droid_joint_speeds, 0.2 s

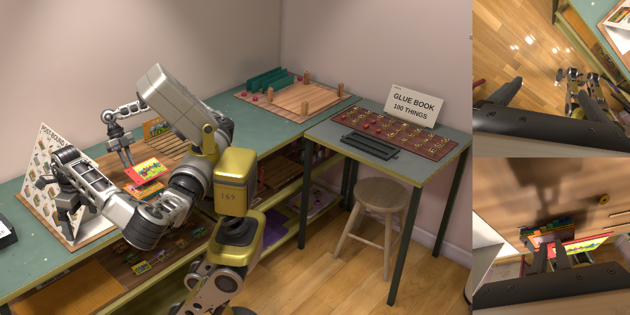R joints 99 41 -109 76 -55 93 -119, 448 -213 119, -42 24 -88, -50 -87 0, 16. L joints 23 117 6 116 127 -104 26, 271 378 329, 0 0 -100, 0 -100 0, 110. Torso joints 369. Base. Camera -422 1243 1185, 23 -81 -54, -96 -27 -1

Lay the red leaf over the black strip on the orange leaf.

[-0.34, -0.64, -0.05, -0.80, 0.54, 0.18, -0.21, 0.88, 0.01, -0.01, -0.01, 0.01, 0.00, 0.00, 0.00, 0.00, 0.002, 0.000, 0.000, 0.00]
